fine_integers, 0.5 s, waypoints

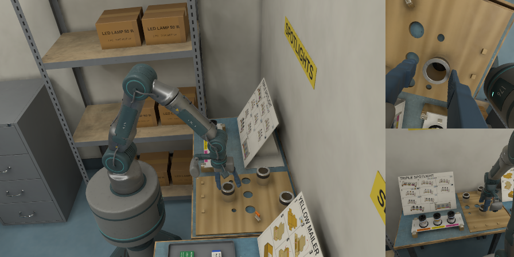R 457 -113 79, 0 0 -100, -100 7 0, 68. Base. Camera 389 -1159 1183, -2 80 -60, 99 -5 -10
45707,-11280,7925,21466,-22923,-62,6812,0,0,0

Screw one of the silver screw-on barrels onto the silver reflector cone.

45839,-11256,5376,21456,-22916,-105,6811,-1,-21,-1
